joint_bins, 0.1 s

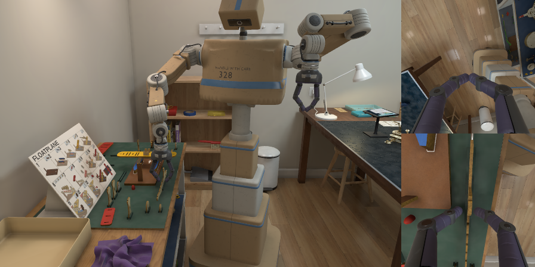R joints 66 17 -97 47 -64 -7 12, 443 -258 42, 0 0 -100, -31 95 0, 20, tips 0 -18 146, 0 18 147. L joints 131 45 -115 115 -84 28 -115, 347 322 392, 0 0 -100, 0 -100 0, 0, tips 0 9 145, 0 -5 146. Torso joints 607. Base. Camera 1557 320 667, -90 -32 -31, -33 94 -1

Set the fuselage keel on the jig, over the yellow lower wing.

128 128 128 128 128 128 128 19 128 128 128 128 128 128 128 128 128 128 128 128 128 0 128 128 128 128 128 128 128 128 128 128
